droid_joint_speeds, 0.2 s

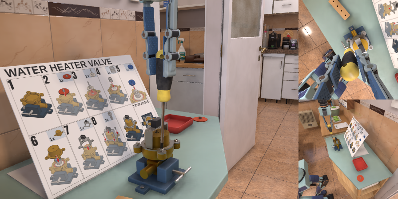R joints -8 20 34 79 -11 85 -28, 442 265 1108, 0 0 -100, 93 -36 0, 33. Torso joints 284. Base. Camera 240 718 1157, 44 -87 -23, -90 -44 -3

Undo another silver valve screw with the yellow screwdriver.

[0.26, 0.03, 0.36, 0.04, -0.12, 0.00, -1.98, 0.83, -0.001, 0.000, 0.000, 0.00]
